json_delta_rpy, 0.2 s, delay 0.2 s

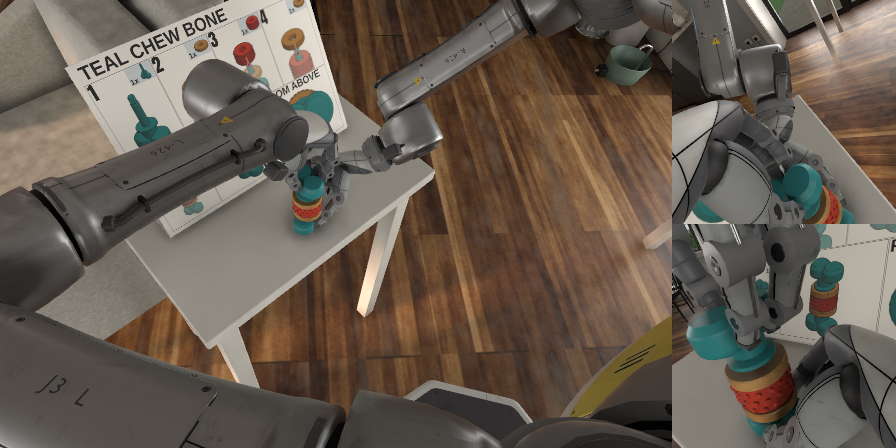R 569 80 20, -35 66 -67, 88 47 0, 12, tips 15 30 134, 17 67 135, 7 48 67, -11 46 60. L 565 82 127, 1 1 -100, -12 99 1, 25, tips 15 -29 134, 26 -70 135, 8 -71 135, -11 -46 61. Base. Camera 179 313 691, 43 -33 -84, -53 -84 6

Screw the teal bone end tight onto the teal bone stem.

{"right": {"grip": 0.00}, "left": {"position": {"x": -1.3, "y": 0.1, "z": 0.0}, "rotation": {"roll": 0.0, "pitch": 0.1, "yaw": -15.6}, "grip": 0.10}}
